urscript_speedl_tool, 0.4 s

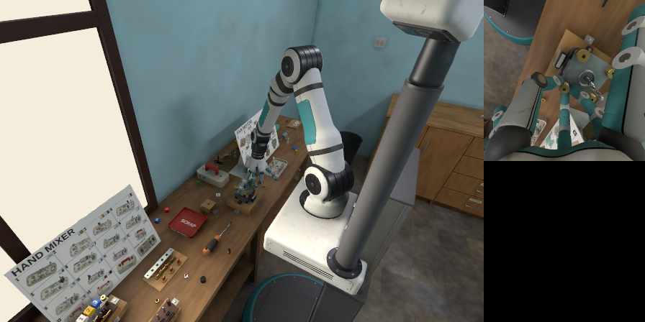R 70 836 934, -8 99 -11, -57 5 82, 16, tips 0 -17 147, 113 -37 129, 9 13 147, -9 13 147, -112 -36 129. Base. Camera 958, 1 60 80, 100 -2 0

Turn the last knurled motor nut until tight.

speedl(in_tool([0.000, -0.002, 0.001, -0.26, 0.09, 1.98]), a=5)
rq_move(254)
set_thumb([0.000, 0.023, -0.013])
set_index([-0.015, 0.006, 0.013])
set_middle([-0.010, -0.013, -0.013])
set_ring([0.009, -0.012, -0.013])
set_little([0.013, 0.004, 0.010])
set_base([0.000, 0.000, 0.000])
